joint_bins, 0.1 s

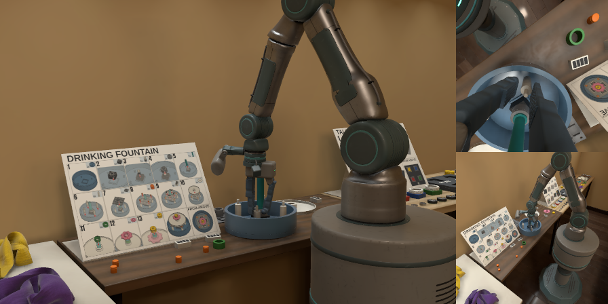R joints -3 24 134 3 20 60, 415 22 81, 3 2 -100, 86 51 3, 26. Torso joints 180. Base. Camera -619 1073 470, 73 -67 -14, -68 -74 -1

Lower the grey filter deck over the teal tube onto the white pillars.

128 121 126 127 137 128 134 128 128 128 128
